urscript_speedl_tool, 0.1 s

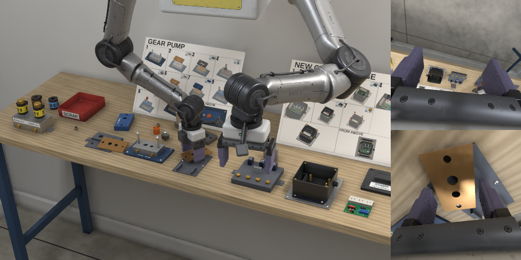R -60 1180 1853, 0 100 0, 52 0 -85, 66. L 80 792 1194, 0 100 0, -94 0 34, 94. Base. Camera 1206, -2 51 86, 100 4 0

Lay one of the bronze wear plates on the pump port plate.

speedl(in_tool([-0.003, -0.003, 0.000, 0.00, 0.00, 0.00]), a=5) # right
rq_move(184) # right
speedl(in_tool([0.000, 0.000, 0.000, 0.00, 0.00, 0.00]), a=5) # left
rq_move(0) # left
set_base([0.000, 0.000, 0.00])
